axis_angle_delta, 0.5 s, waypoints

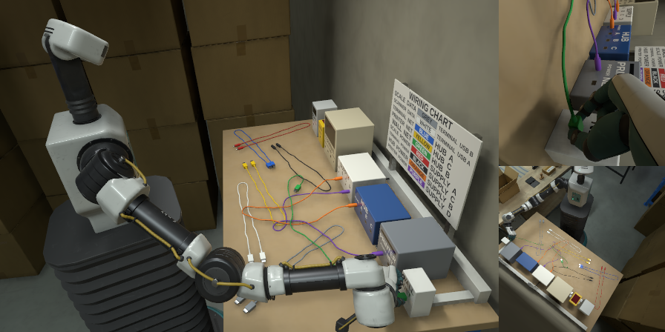R 600 -498 886, 68 -16 -71, 25 97 2, 2, tips 17 35 123, 17 60 126, 7 45 63, -10 43 56, -22 42 51. Base. Camera 125 -904 1658, 25 81 -53, 93 -36 -10

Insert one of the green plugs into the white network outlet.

position: -0.2 0.1 -0.1; rotation: -0.35 -0.77 -0.53 0.7; gripper: 0.0; thumb: 0.1 3.1 -1.5; index: 0.6 -3.6 -1.9; middle: 0.0 0.0 0.0; ring: 0.0 0.0 0.0; little: 0.0 0.0 0.0
base: 0.0 0.0 0.1
